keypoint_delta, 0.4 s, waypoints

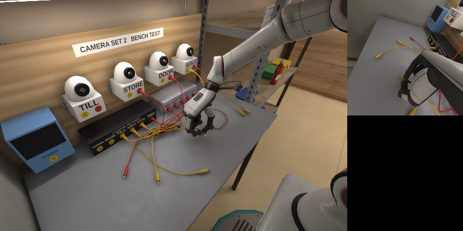R 120 508 504, 17 96 -21, -92 8 -37, 0, tips 26 51 154, 26 78 156, 9 64 88, -15 62 78, -32 60 71. Base. Camera 1344, 0 63 78, 100 0 0

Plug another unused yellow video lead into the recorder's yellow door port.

R474489467479504504476504517t502526486i505476485m500500500r500500501l501500501 B500500500
